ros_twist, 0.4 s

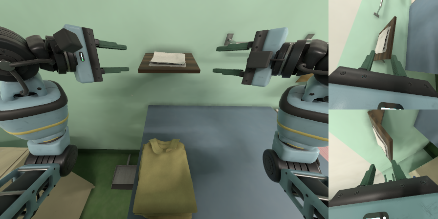R 519 -160 421, 69 68 -24, -33 0 -94, 46. L 527 122 423, 69 -68 -26, -35 1 -94, 46. Base. Head 0 43. Camera 190 0 533, 73 0 -68, 0 -100 0

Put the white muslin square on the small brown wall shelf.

right_twist: {linear: {x: -0.085, y: -0.018, z: -0.006}, angular: {x: 0.00, y: -0.10, z: 0.01}}
right_gripper: {position: 0.062}
left_twist: {linear: {x: -0.085, y: 0.020, z: -0.003}, angular: {x: 0.00, y: -0.10, z: -0.01}}
left_gripper: {position: 0.062}
cmd_vel: {linear: {x: 0.000, y: 0.000}, angular: {z: 0.000}}
head: {pan: 0.00, tilt: 0.00}
